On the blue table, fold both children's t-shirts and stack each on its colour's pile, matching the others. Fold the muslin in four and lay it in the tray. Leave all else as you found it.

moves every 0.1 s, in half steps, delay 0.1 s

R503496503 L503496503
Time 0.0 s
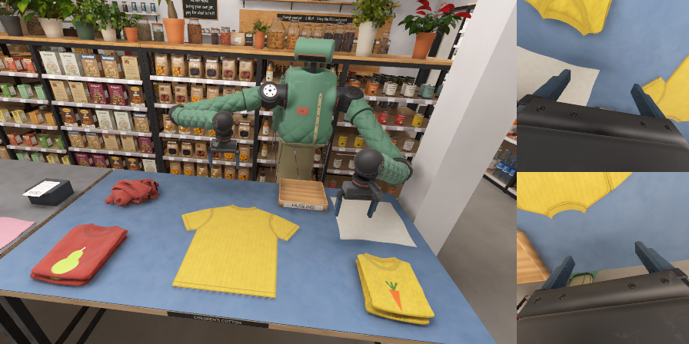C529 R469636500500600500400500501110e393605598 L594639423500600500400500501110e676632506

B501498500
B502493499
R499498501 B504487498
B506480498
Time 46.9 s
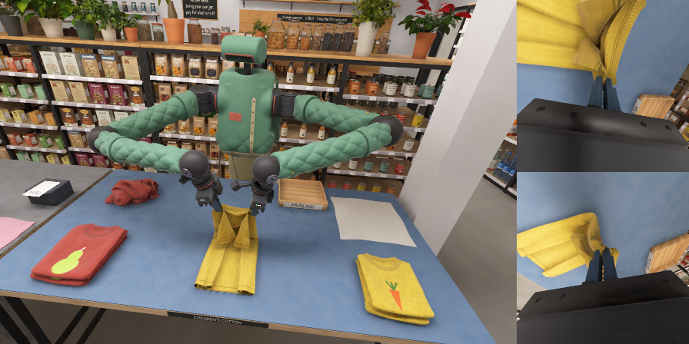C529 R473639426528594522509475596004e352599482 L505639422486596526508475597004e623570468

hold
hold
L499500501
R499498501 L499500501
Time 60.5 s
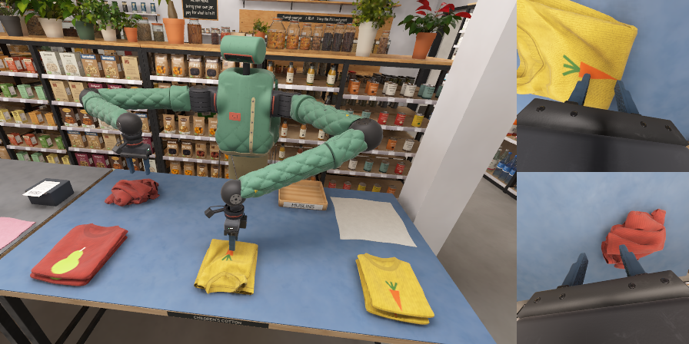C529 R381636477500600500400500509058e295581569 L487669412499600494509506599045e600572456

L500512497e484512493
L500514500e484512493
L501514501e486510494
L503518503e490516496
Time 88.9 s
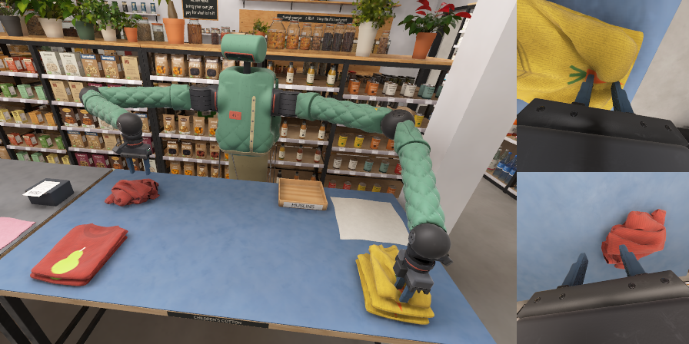C529 R382636477500600500400500509058e295579569 L617665364500600500487500401040e641569482

L501502493500500500509
L500502492
L499502493
hold
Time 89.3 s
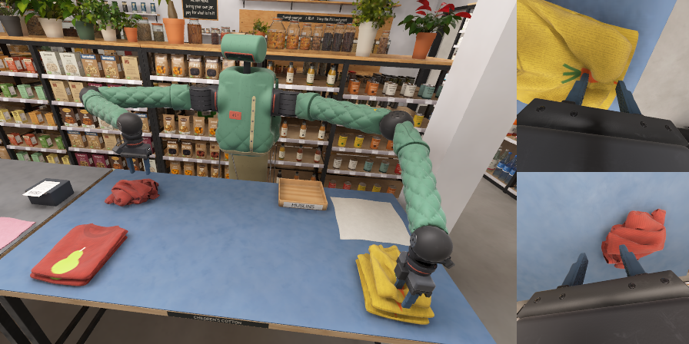C529 R382636477500600500400500509058e295579569 L616665363500600501487501401050e640570481

L501498499
L503486500
L501472501e490492493
L500454503e491484494
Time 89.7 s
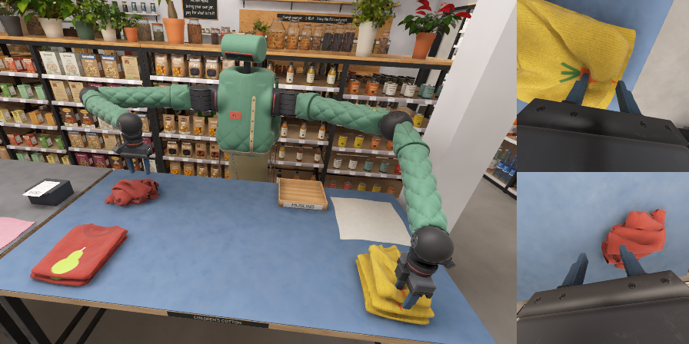C529 R382636477500600500400500509058e295579569 L616664362500600501487501401050e639568481

L500440503e491480494
L500436508
L500438514
L504444524
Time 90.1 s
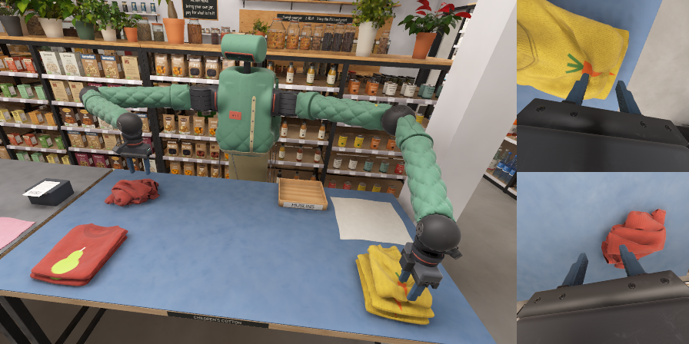C529 R382636477500600500400500509058e295579569 L616653362500600500487500401050e641564483

L506444531
L506454531
L503466525
L502482516
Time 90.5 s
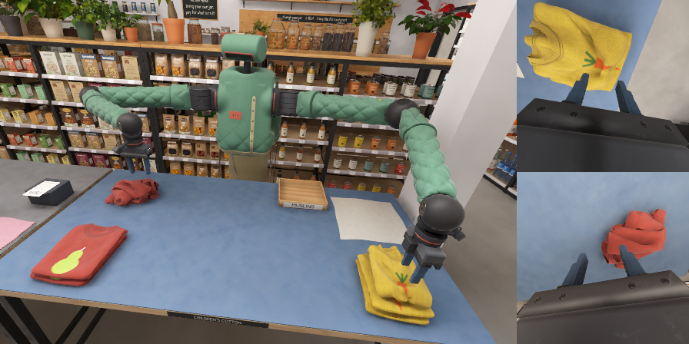C529 R382636477500600500400500509058e295579569 L617642368500600500487500401050e647559490

L500492506
Le484498485
hold
hold
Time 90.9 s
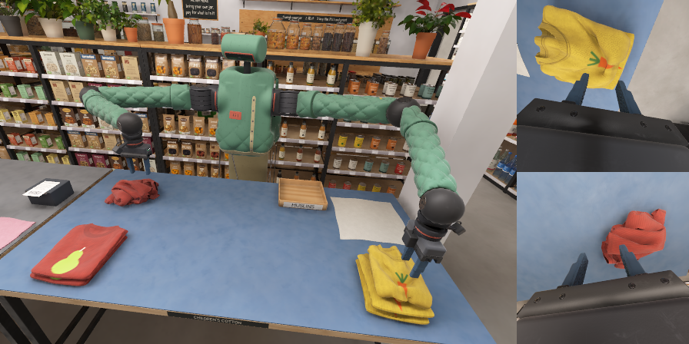C529 R382636477500600500400500509058e295579569 L617641369500600500487500401050e647558490

hold
hold
hold
L497498503
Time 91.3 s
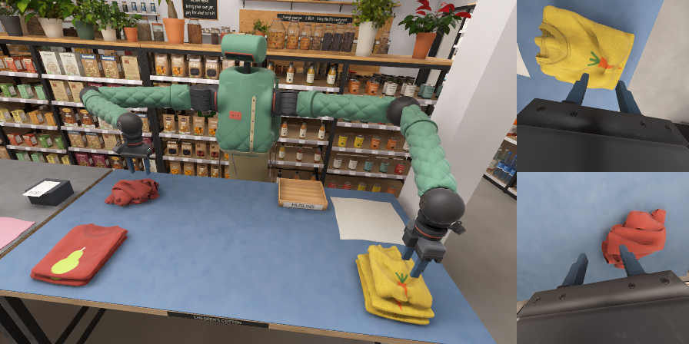C529 R382636477500600500400500509058e295579569 L617641369500600500487500401050e647558490

hold
L500496503
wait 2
B500502500
B500508500
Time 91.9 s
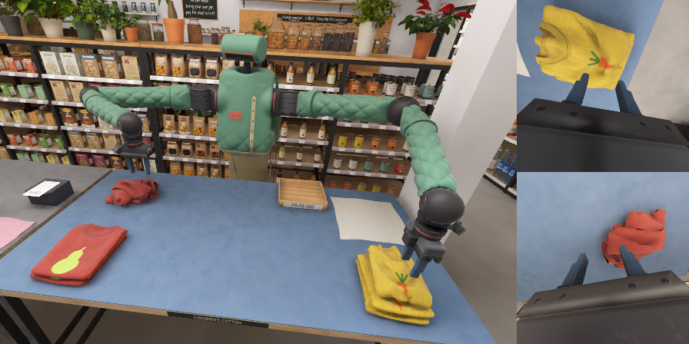C529 R382636477500600500400500509058e295579569 L617641369500600500487500401050e648558490

B499511500
B499508500
hold
B500502500
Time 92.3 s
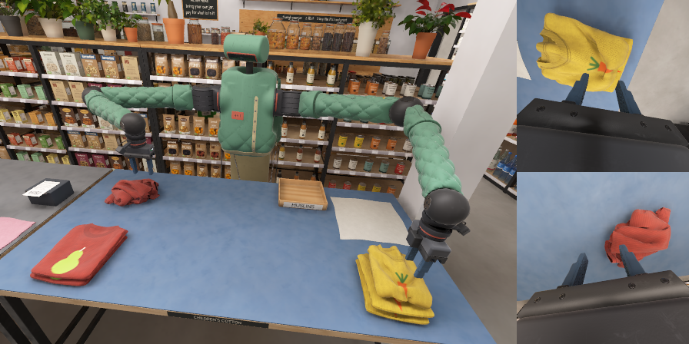C529 R386635477500600500400500509058e298579569 L621641369499600500487500401050e651558490

hold
B500502500
B500504500
B500505500
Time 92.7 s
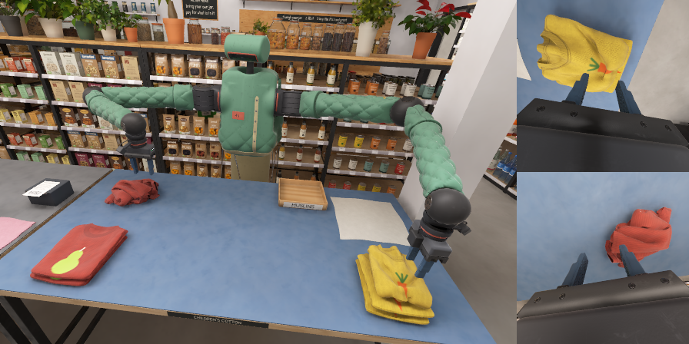C529 R386636477500600500400500509058e299579569 L621640369500600500487500401050e652558490

B500506500
B500507500
B500507500
B500508500
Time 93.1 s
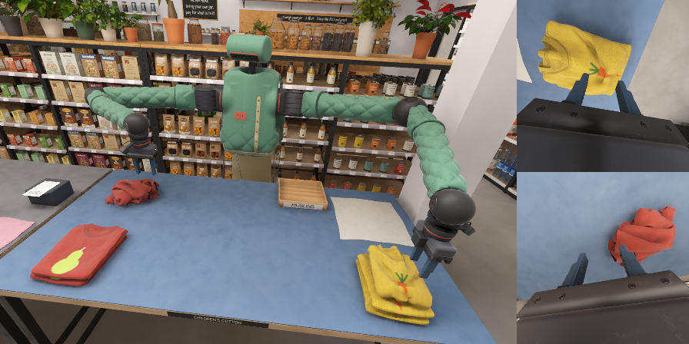C529 R389636476500600500400500509058e302579569 L624641369500600500487500401050e655558490

B499509500
B499509500
B500509500
B500510500
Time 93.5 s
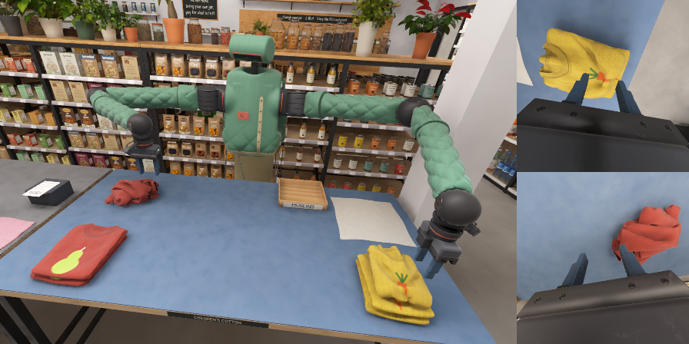C529 R393636476500600500400500509058e306579569 L628641369500600500487500401050e659558490

B499510500
B499510500
B500511500
B500511500
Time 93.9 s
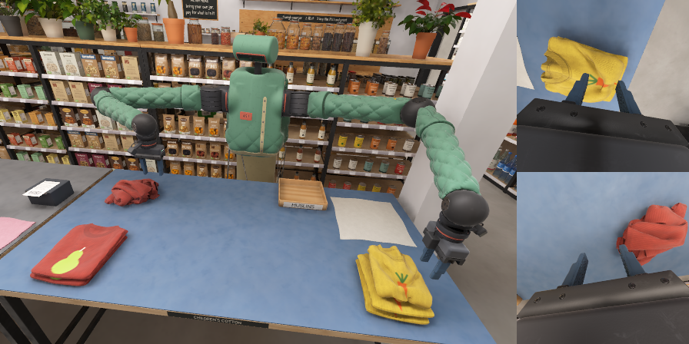C529 R397636476500600500400500509058e311579568 L632641369500600500487500401050e663558489

B499511500
B499511500
B500511500
B500511500
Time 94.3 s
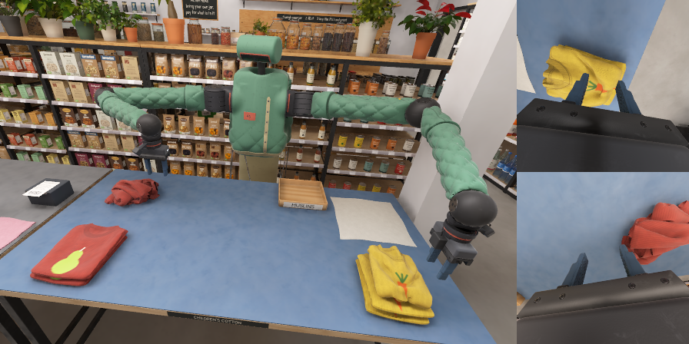C529 R402636476500600500400500509058e315579568 L637641368500600500487500401050e668558489

B500510500
B499509500
B499509500
B500509500
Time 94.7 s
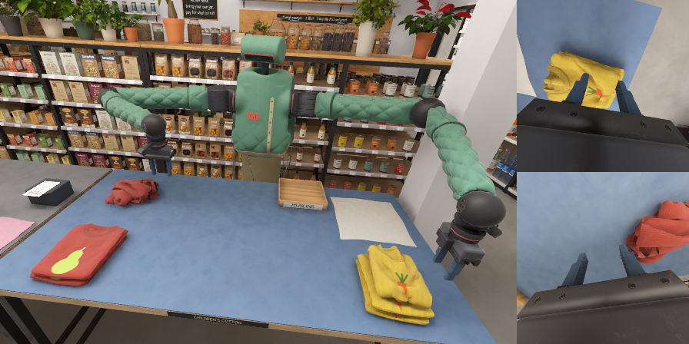C529 R406636476500600500400500509058e319579568 L641641368500600500487500401050e672558489

B500508500
B500507500
B500507500
B500506500
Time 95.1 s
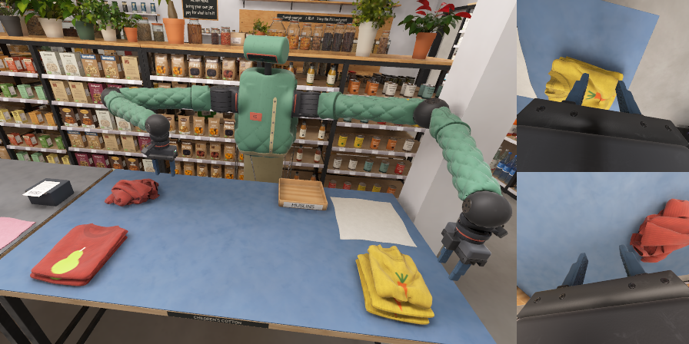C529 R409636475500600500400500509058e323579568 L645641368500600500487500401050e675558489

B499505500
B499504500
B500503500
B500502500
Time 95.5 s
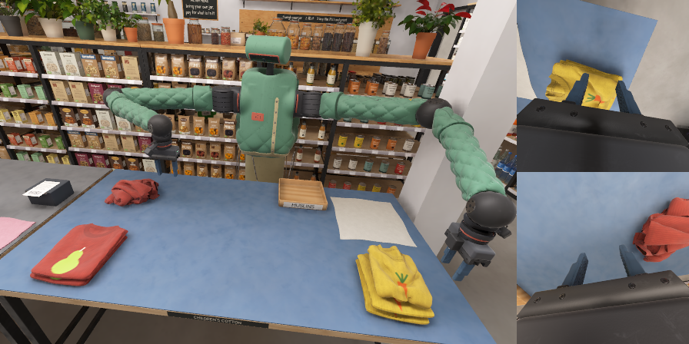C529 R412636476500600500400500509058e325579568 L647641368500600500487500401050e677558489

hold
hold
hold
hold
hold
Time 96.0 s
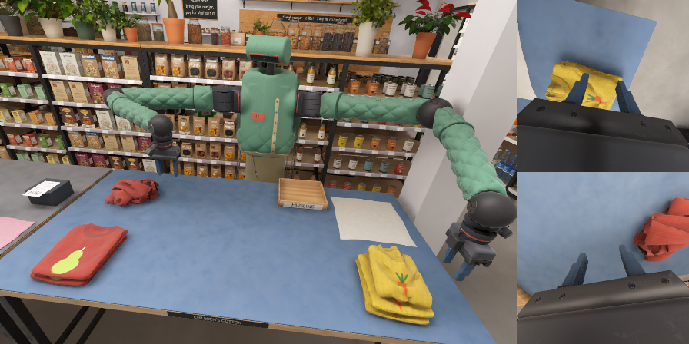C529 R412636476500600500400500509058e325579568 L647641368500600500487500401050e677558489

hold
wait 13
Le479484482
Le472464480
Le466458475
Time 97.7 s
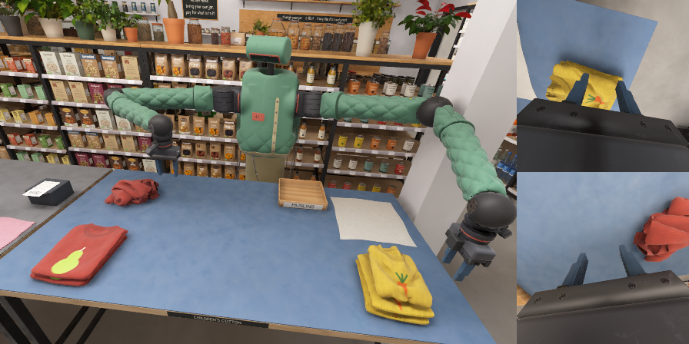C529 R412636476500600500400500509058e325579568 L647641368500600500487500401050e676554488

Le464458476
Le464462476
L499496501e462464476
Le459466473
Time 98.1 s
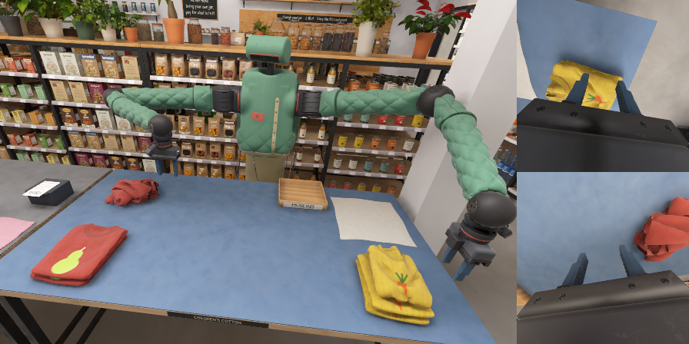C529 R412636476500600500400500509058e325579568 L647641368500600500487500401050e672546487

L500496503e459468473
Le469480480
hold
hold
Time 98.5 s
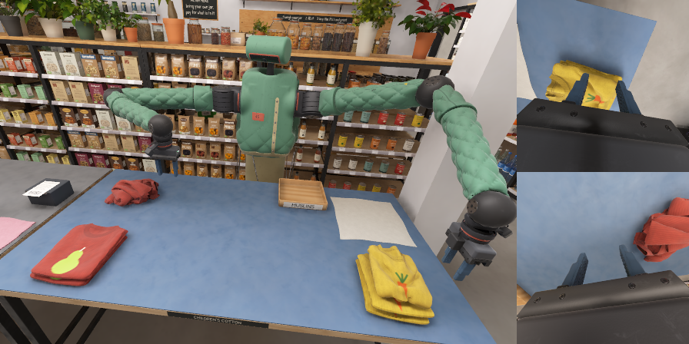C529 R412636476500600500400500509058e325579568 L647641368500600500487500401050e667537485

hold
L500498500
L496496496 B500499502
L487496490500502500500 B499497505
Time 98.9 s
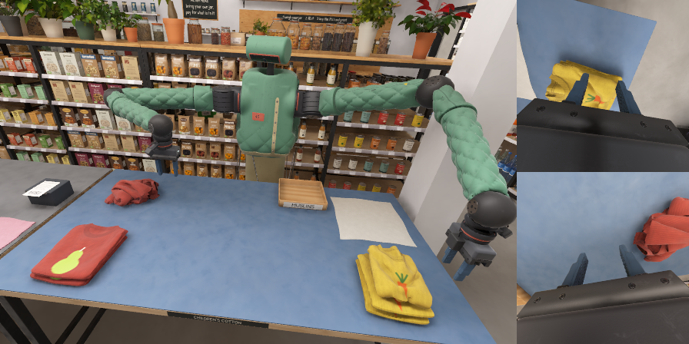C529 R412636476500600500400500509058e325579568 L647641368500600500487500401050e666537485

L480496483500504500500 B498494509
L474496478500506500500 B498493511
L470496473500506500500 B497491514
L466496466500506500500 B497490516
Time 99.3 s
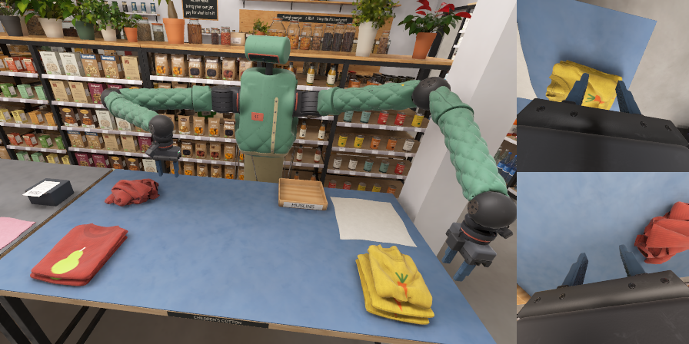C529 R413636474500600500400500506058e324579564 L647640368500600501487501401050e664539485

L462496462499506499500 B497488518
L459496456499508499500e442524445 B496488520
L454498455500510500500e437526444 B496487521
L453496454499508501500e439532442 B496486522
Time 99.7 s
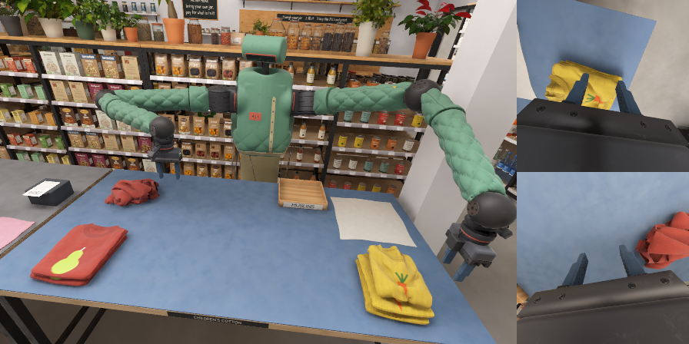C529 R416636469500600500400500499058e321579553 L647640367500600501487501401050e655542487

L452498452499508501500e437536441 B496485523
L453498454500510500500 B496485523
L452496455500510500500 B496486522
L456498457499508499500 B496487522
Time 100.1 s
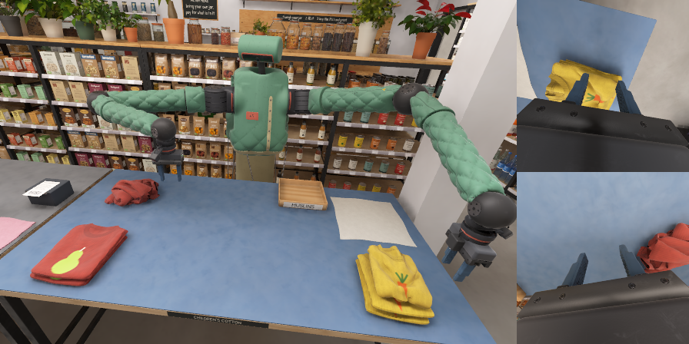C529 R418636465500600500400500493058e319579544 L646641367500600501487501401050e649545489

L460496458499508499500 B496487521
L464498462500508500500 B496488519
L466498466499506501500e442538454 B497490517
L471498472499506501500 B497491515
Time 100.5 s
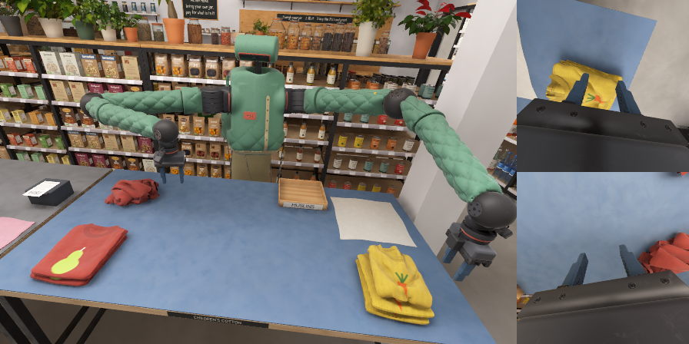C529 R422636461500600500401500487058e317579534 L647641368500600501487501401050e641550490

L477496478500504500500 B498492512
L483496483499504499500 B498494509
L489496489 B499496507
hold
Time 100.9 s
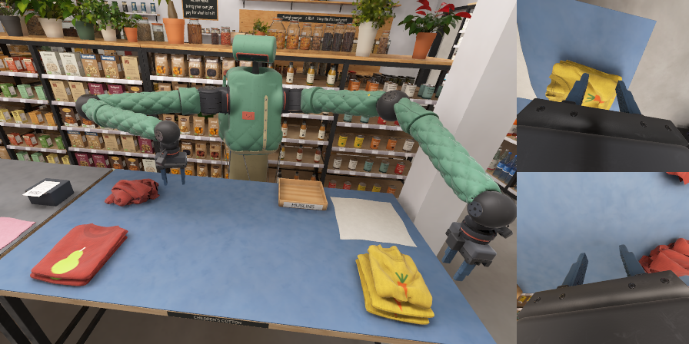C529 R424636459500600500401500484058e317579528 L647640368500600500487500401050e636553491

L500498503
hold
hold
hold
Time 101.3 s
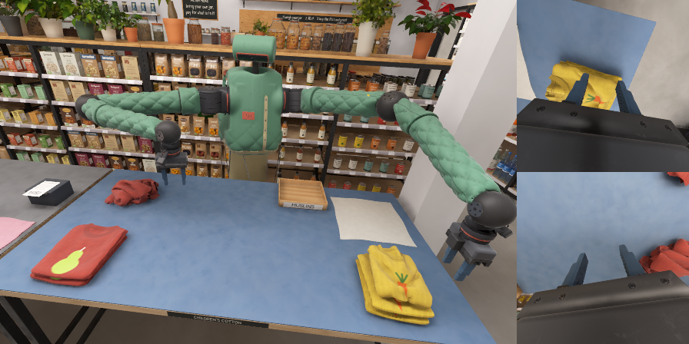C529 R424636459500600500401500484058e317579527 L647641368500600500487500401050e635553491

R503496503 L500498506500502500500
R509496503500502500500 L500498506500504500500e487532485
R517496503499504499500 L500498506500506500500e493538487
R524498501500506497500 L501498507500510500500e494536489
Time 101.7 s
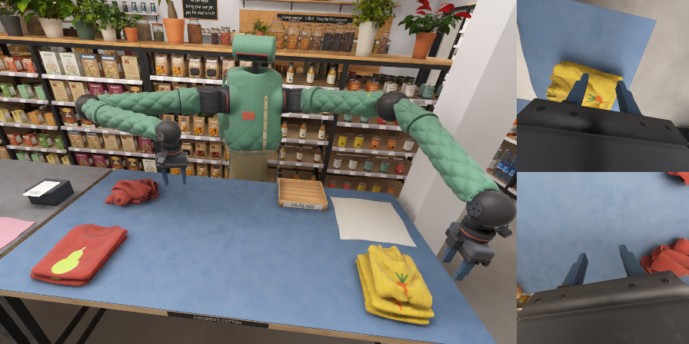C529 R426636459501600500401500485058e318579525 L647641368500600500485500401050e637554492

R533498501500510497500 L501498507499514501500e493530490
R538496501500512494500 L500496508499516501500
R547496501500514494500 L499496510500520500500e497534492
R554496500500516494500 L497496511500524500500e501540493
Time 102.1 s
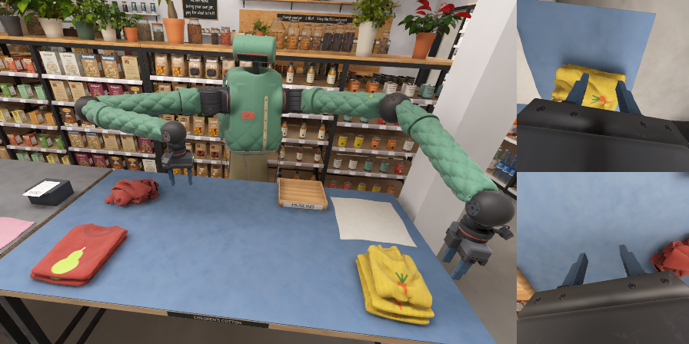C529 R432636458504600500400504492058e319580522 L647641369500600500475500403050e639555493

R561498501500518494500 L499500513500528500500e503542494
R568498499500520492500 L499500513500532500500e501540493
R575496498500522492500 L496496513500534500500e499532493
R578496498500522492497 L497498514500534500500e494520494
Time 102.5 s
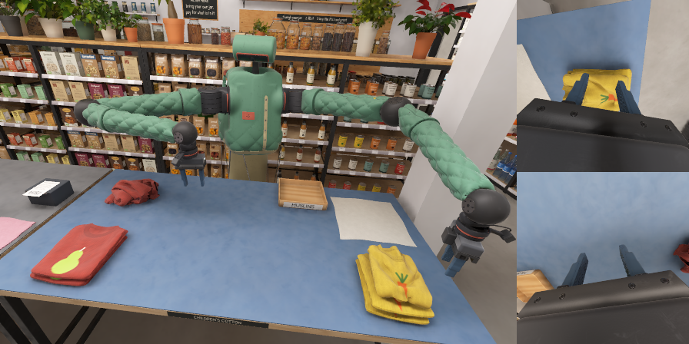C529 R448636458509600499401509509058e327581509 L646641371500600500451500413050e644560497

R579498497500522489497 L497498514500536500500
R579498497500524489500 L497498514500538500497
R576498497499524490500 L497500514500536500500
R578496495499524490500e552510439 L496500516500536500500
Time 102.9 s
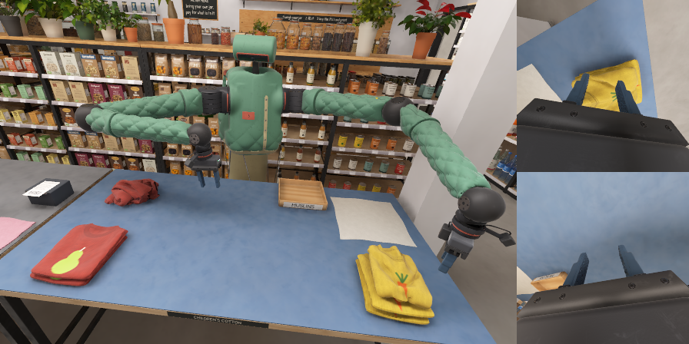C529 R465636457516599497405516526055e336583497 L645641373500600500429500429047e647560499

R578496495500524492500e552504439 L496498516500536500500
R578496495500524492500 L497498514500536500500
R578498495500522489500 L497500514500536500500
R576496494500522489497 L497498514500536500500e491514489
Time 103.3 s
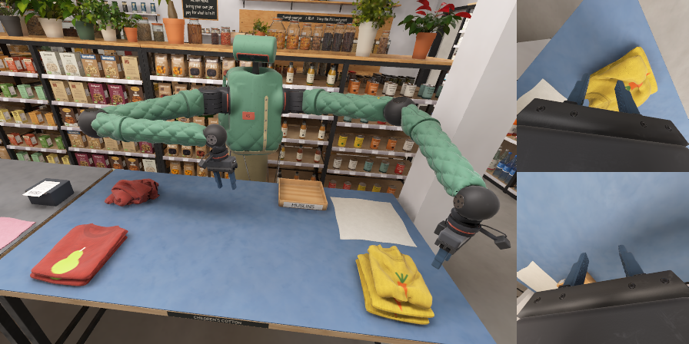C529 R479636455521598494411521541055e344583488 L644642376500600500415500448047e649560501

R576496494499524490500 L496498516500536500500e491510492
R576496494500524492500 L496498513500536500500e489512489
R573498494500522492500 L496498513500536500500
R576498491499524490500 L496498513500536500500
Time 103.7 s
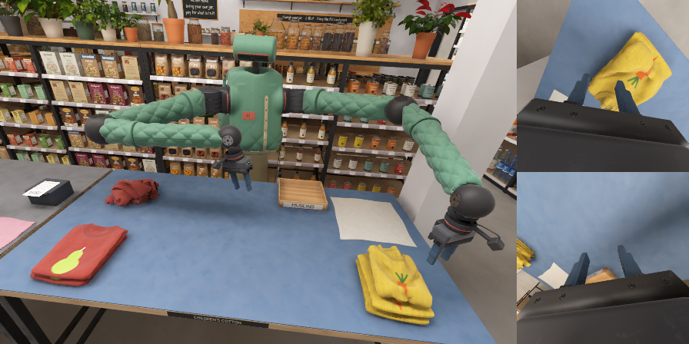C529 R498636453526596490423528557052e358586475 L643642378500600500403500477047e652559503

R575498492499524490500 L497500514500536500500
R575496492500524489500 L496500516500536500500
R575496492499522490497e565516460 L496498516500536500500
R575498492497522492500e568512460 L496498513500536500500
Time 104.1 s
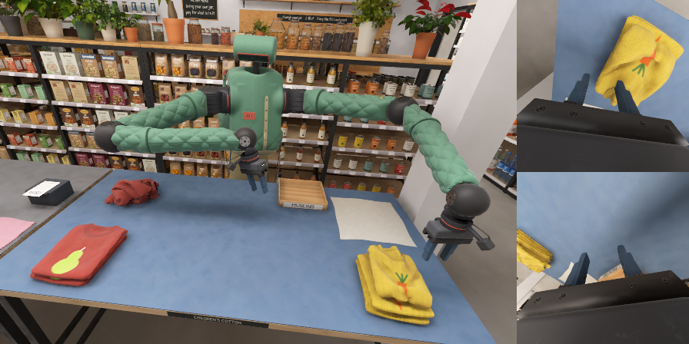C529 R512636451531594485435532568052e368589468 L643643381500600500400500500047e654560505

R573498491496520493500e572512461 L496500513499536501500
R569500490491518494500e572512464 L494500514499536501497
R572498490490518496500 L494498514499536501500e494516492
R571498488490518496500 L493498513497536503500e493510490
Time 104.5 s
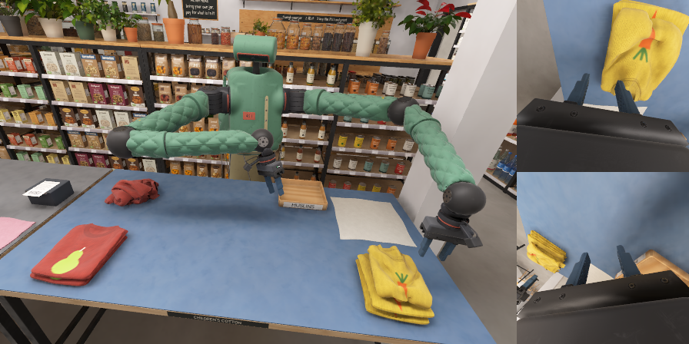C529 R531636449532592475448539576049e388590458 L643644383499600499405499531044e657561508

R571498488489518494500 L494500514497536503500e496514493
R568500488489516494500 L494500514497534503500
R569500487490516496500 L494500514497534503500
R571502485490518496500 L496502513499536501500
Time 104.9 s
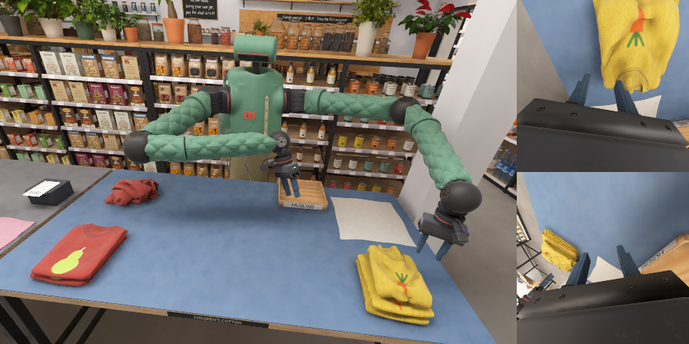C529 R546636445531588465459546579049e404592452 L642644386496600498416498555044e660561511

R571504485490518496500 L494504514499536501500
R571504485489518494500 L493502513499536504500
R568502485489516494500 L496502513499536504500e493518490
R568502485490516496500 L494502514497536503500e494516492
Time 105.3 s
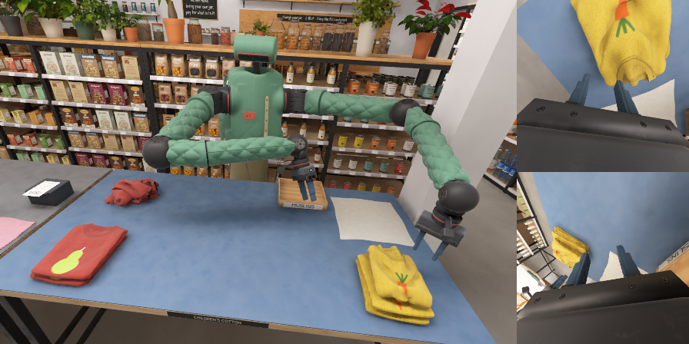C529 R562638442528584454472553580049e422594449 L641646388493600498435497576044e662564513

R569502484490518496500 L494502514497536503500e494518492
R571504485490518496497 L494504514497536503497
R569504484490516496500 L494504514497534503500
R568504483490516493500 L494504514499536501500
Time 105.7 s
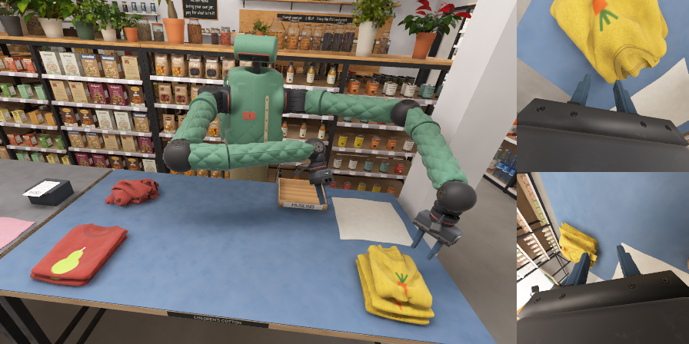C529 R576639438524581446482558579049e436595448 L641648390491600498455498589041e664564515

R565504483489518494500 L496504516499536501500
R568504483489518494500 L494504514497536503500
R566502484490516496500 L494504514497534503500e493518490
R562504485490516496500 L494504514497532503500e491518486
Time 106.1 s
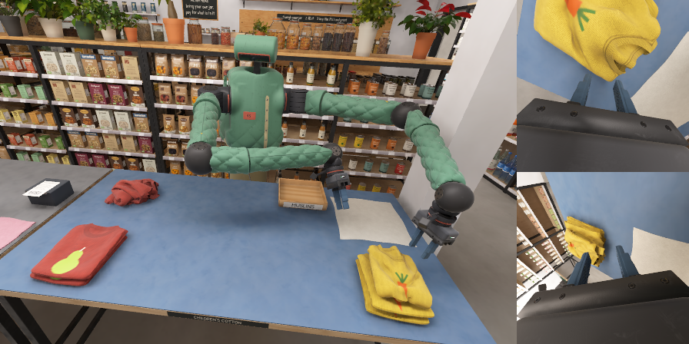C529 R593641434519575437496565576046e458597449 L640650393488599499483498598041e666567517

R554504485493514496500 L496502513499528501500e490518485
R547502487493512496500 L497502511499526501500e490520485
R541500490493510496500 L496502510499522501500e490520485
R534500494494508497500 L497502509499518501500e489516483
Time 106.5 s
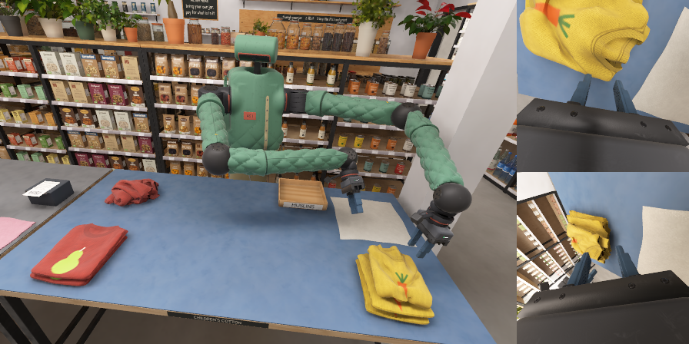C529 R603643431515572432504569573046e469598451 L640651395487599501501499600041e667568518

R525500494496506499500 L496500507499514501500
R518500496496504499500 L496498507499512501500
R511498497499504499500 L497498506500508500500
R508498500499502499500 L497496503500504500500
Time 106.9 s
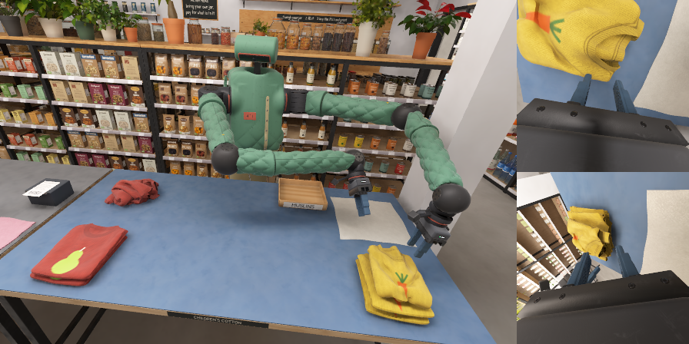C529 R609643429512570429508570570046e477599453 L640652396486599501512500599041e667569519

L497496503500502500500
hold
hold
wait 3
R493496501 L497494500
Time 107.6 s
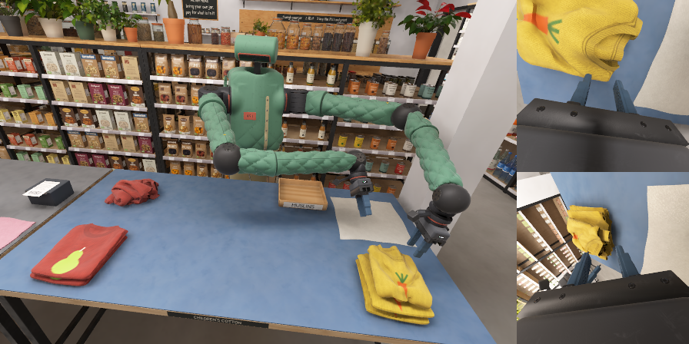C529 R610643429512569429509571570046e478599453 L640652397486599502513500599041e667569519

hold
hold
hold
R497498500 L496498501
R496502493497500500500 L494502500500500500497
